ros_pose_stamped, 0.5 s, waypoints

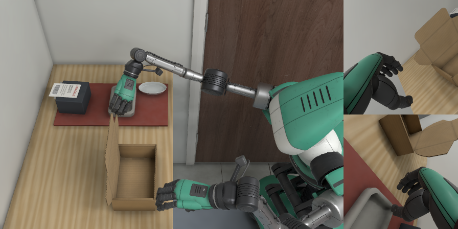R 800 -371 897, 45 -13 -88, 26 97 -1, 36, tips 15 22 124, 21 72 125, 4 72 125, -12 72 122, -27 75 109. L 742 199 1103, 33 -19 -92, -79 48 -38, 60, tips 15 -9 124, 21 -84 126, 4 -85 125, -12 -85 122, -28 -86 109. Base. Camera 896 686 2024, -19 -64 -75, -96 28 0
right_pose: {position: {x: 0.8000, y: -0.3711, z: 0.8973}, orientation: {x: 0.125, y: 0.962, z: -0.036, w: 0.238}}
right_gripper: {position: 0.0356}
right_thumb: {thumb_x: 0.0145, thumb_y: 0.0215, thumb_z: 0.1241}
right_index: {index_x: 0.0210, index_y: 0.0720, index_z: 0.1254}
right_middle: {middle_x: 0.0040, middle_y: 0.0722, middle_z: 0.1254}
right_ring: {ring_x: -0.0125, ring_y: 0.0725, ring_z: 0.1218}
right_little: {little_x: -0.0273, little_y: 0.0746, little_z: 0.1093}
left_pose: {position: {x: 0.7417, y: 0.1994, z: 1.1031}, orientation: {x: -0.482, y: 0.854, z: -0.167, w: 0.101}}
left_gripper: {position: 0.0602}
left_thumb: {thumb_x: 0.0151, thumb_y: -0.0093, thumb_z: 0.1244}
left_index: {index_x: 0.0209, index_y: -0.0843, index_z: 0.1255}
left_middle: {middle_x: 0.0041, middle_y: -0.0845, middle_z: 0.1254}
left_ring: {ring_x: -0.0124, ring_y: -0.0851, ring_z: 0.1216}
left_little: {little_x: -0.0275, little_y: -0.0864, little_z: 0.1094}
base: {forward: 0.0000, left: 0.0000, turn_left: 0.000}

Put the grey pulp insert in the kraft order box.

right_pose: {position: {x: 0.7985, y: -0.3763, z: 0.8529}, orientation: {x: 0.134, y: 0.960, z: -0.030, w: 0.244}}
right_gripper: {position: 0.0167}
right_thumb: {thumb_x: 0.0147, thumb_y: 0.0316, thumb_z: 0.1248}
right_index: {index_x: 0.0209, index_y: 0.0622, index_z: 0.1254}
right_middle: {middle_x: 0.0041, middle_y: 0.0623, middle_z: 0.1254}
right_ring: {ring_x: -0.0124, ring_y: 0.0625, ring_z: 0.1218}
right_little: {little_x: -0.0273, little_y: 0.0655, little_z: 0.1093}
left_pose: {position: {x: 0.7415, y: 0.1993, z: 1.1031}, orientation: {x: -0.481, y: 0.855, z: -0.167, w: 0.101}}
left_gripper: {position: 0.0600}
left_thumb: {thumb_x: 0.0153, thumb_y: -0.0091, thumb_z: 0.1244}
left_index: {index_x: 0.0209, index_y: -0.0836, index_z: 0.1256}
left_middle: {middle_x: 0.0041, middle_y: -0.0844, middle_z: 0.1253}
left_ring: {ring_x: -0.0124, ring_y: -0.0849, ring_z: 0.1216}
base: {forward: -0.0001, left: 0.0000, turn_left: 0.000}
